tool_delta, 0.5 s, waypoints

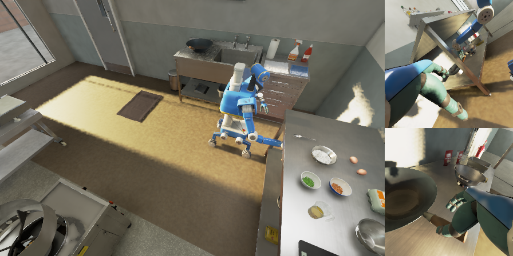R 1005 1547 863, 41 91 3, -17 11 -98, 54, tips 15 13 124, 21 81 125, 4 81 125. L 913 1429 1544, 13 88 -45, -25 47 84, 96, tips 15 12 123, 21 -106 124, 4 -106 125. Base. Camera 1724, -2 75 67, 100 2 0

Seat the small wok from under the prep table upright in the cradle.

R501501561500500500492t501506500i500495500m500495500 L500500500 B500500500
